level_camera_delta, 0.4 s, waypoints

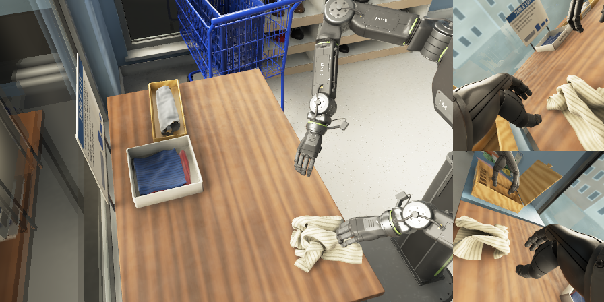R 234 915 754, -5 98 -18, -43 -18 -88, 38, tips 12 14 104, 17 65 105, 3 65 105, -11 65 102, -23 67 92. L 310 913 511, -15 98 8, 98 16 -9, 40, tips 13 -13 105, 17 -66 105, 3 -66 106, -11 -66 102, -24 -68 92. Base. Camera 1906, -2 74 68, 100 3 0

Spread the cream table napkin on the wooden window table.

R521533476506442503501t500500500i500500500m500500500r500500500 L516535508497507495499t500500500i500500500m500500500r500500500l500500500 B500500500
